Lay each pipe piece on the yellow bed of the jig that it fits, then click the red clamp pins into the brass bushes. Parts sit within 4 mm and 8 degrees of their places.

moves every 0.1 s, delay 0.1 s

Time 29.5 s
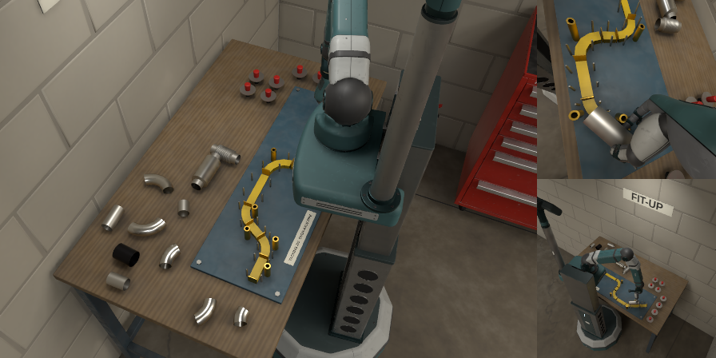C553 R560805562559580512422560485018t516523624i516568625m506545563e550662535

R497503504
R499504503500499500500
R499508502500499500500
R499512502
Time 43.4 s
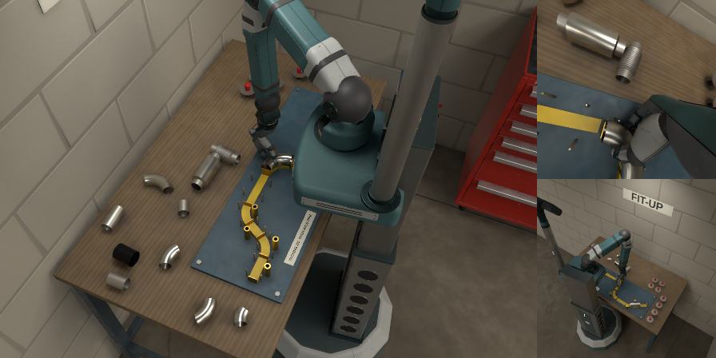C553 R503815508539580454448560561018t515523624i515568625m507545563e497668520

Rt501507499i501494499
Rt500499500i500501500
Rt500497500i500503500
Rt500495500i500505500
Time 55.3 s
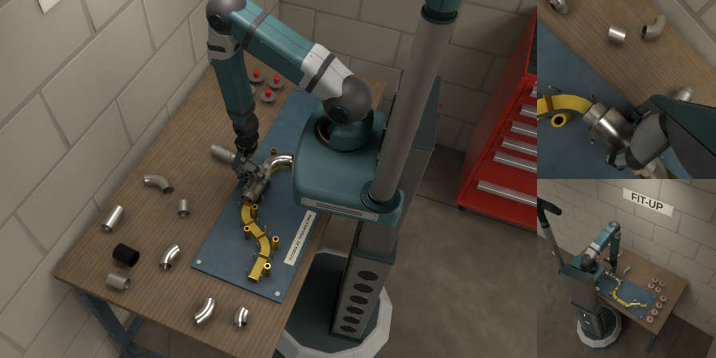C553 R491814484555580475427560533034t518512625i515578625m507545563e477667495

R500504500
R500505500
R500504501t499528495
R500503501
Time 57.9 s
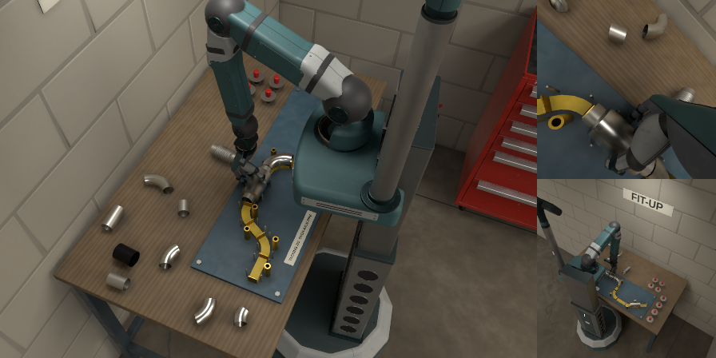C553 R490814484555580475427560533042t515508625i515586625m506543574e477667495

R497465499
R493465496500502500500
R483473489500507500500
R470485482500512500500
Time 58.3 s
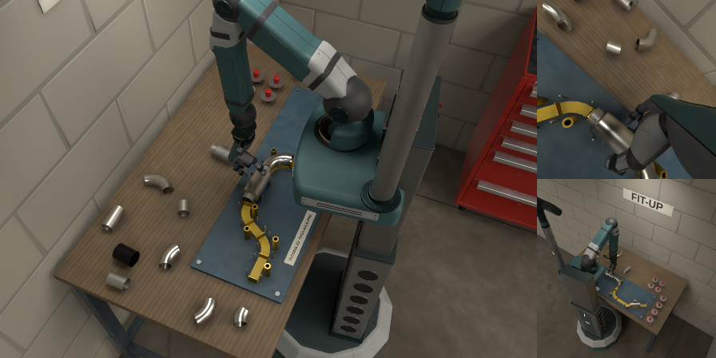C553 R487800482553580473428560536042t515508625i515586625m506544574e482653489

R458494476500517499500
R449498471500522499500
R444500467500526500500
R443500466500529500500
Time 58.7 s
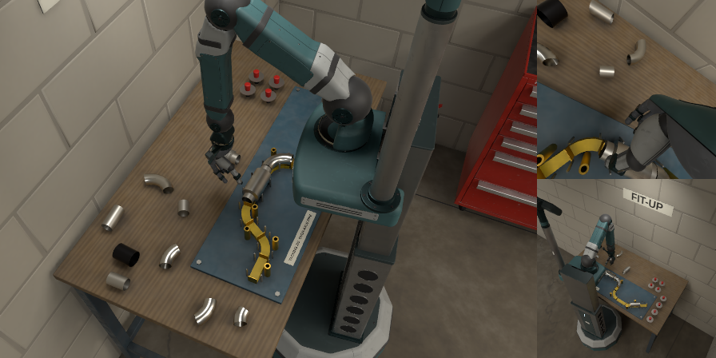C553 R467799470544580458442560555042t515508625i515586625m506544574e478653475

R443500465500530500500
R442500466500531501500
R443500466500532501500
R443500465500533500500
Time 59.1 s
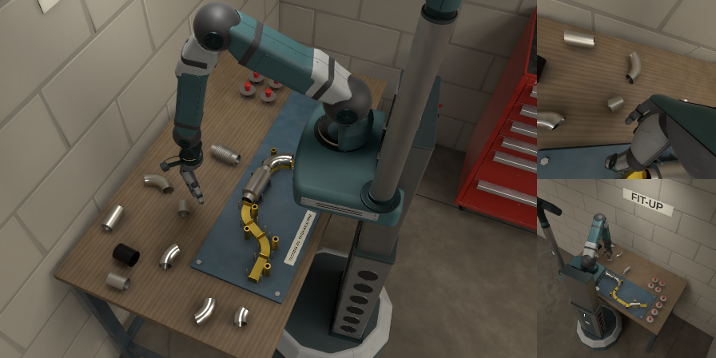C553 R442799455522580444471560574042t515508625i515586625m506544574e473657463

R443500464500533500500
R443500464500534501500
R446500466500533501500
R449500467500532500500
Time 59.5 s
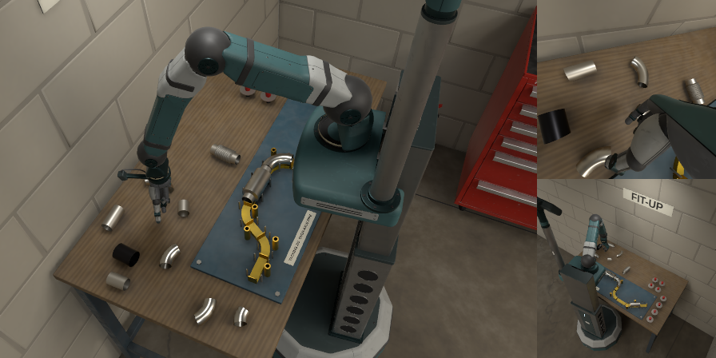C553 R417799440494580440508560579042t515508625i515586625m506544574e469665452

R456501471500528500500
R464501476500523501500
R474504483500517501500
R484507490500511501500
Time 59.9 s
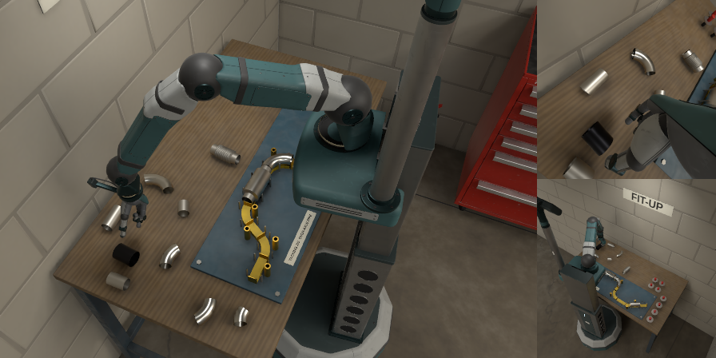C553 R401800430475580446534560572042t515508625i515586625m506544574e466675446

R491510495500506501500
R496510498
R499509500
R500505500
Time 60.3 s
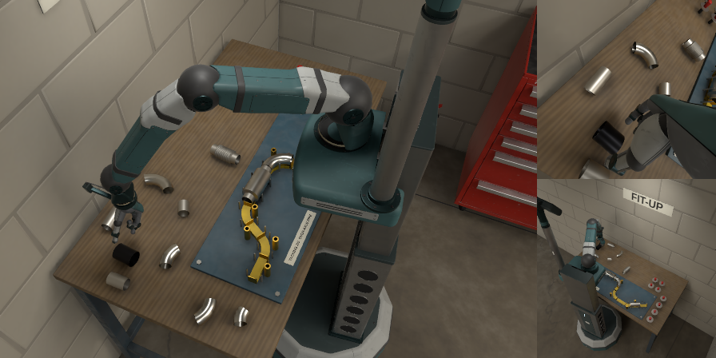C553 R399803429472580447538560570042t515508625i515586625m506544574e465679445

R500503500
hold
hold
R501500501
hold
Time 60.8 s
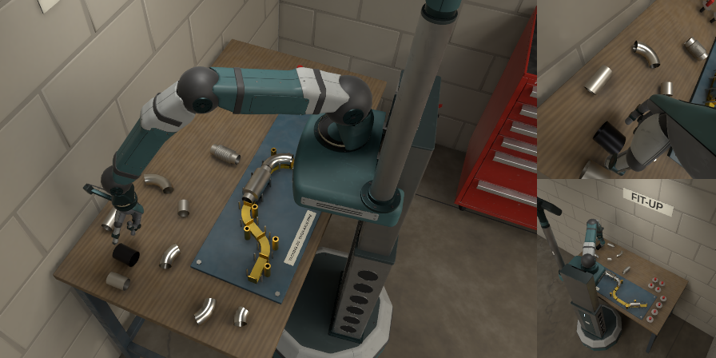C553 R399804429471580447538560570042t515508625i515586625m506544574e465680444

hold
hold
R500500499t500501500i500497500
R499500498t500510500i501489500m500500498
R499500495t500503500i500496500m499500500
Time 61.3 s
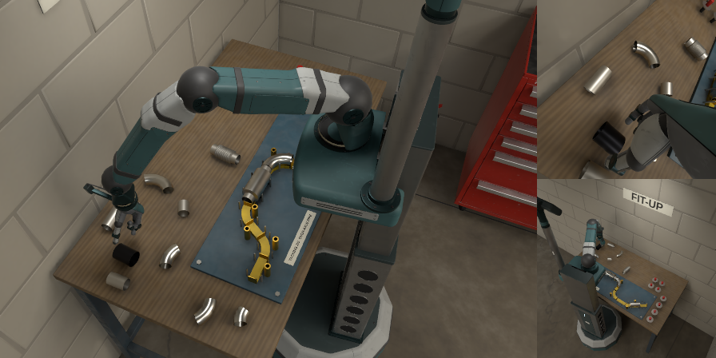C553 R399804429471580447538560570042t515508625i515585625m506544574e465680445

R498500493t500513499i501487499m500500498
R498500493t500497500i500505500m500500501
R498499494
R498499496
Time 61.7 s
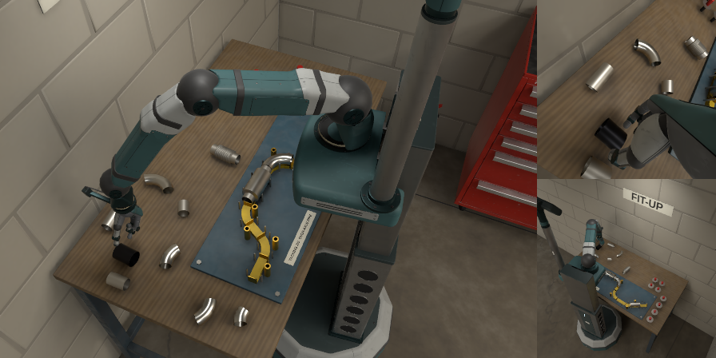C553 R398804426472580447538560570030t515515625i516578625m506543573e465681443

hold
R500500499
hold
hold
hold
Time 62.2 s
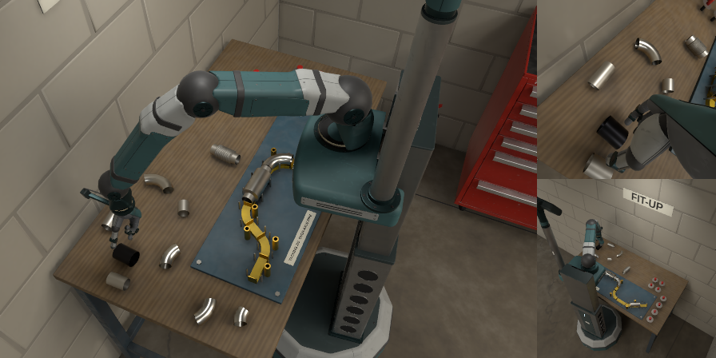C553 R398804425471580447538560570038t515511625i516583625m506544574e465681442

hold
R501503501
R501507502
R500515501
R499521498
R499525497
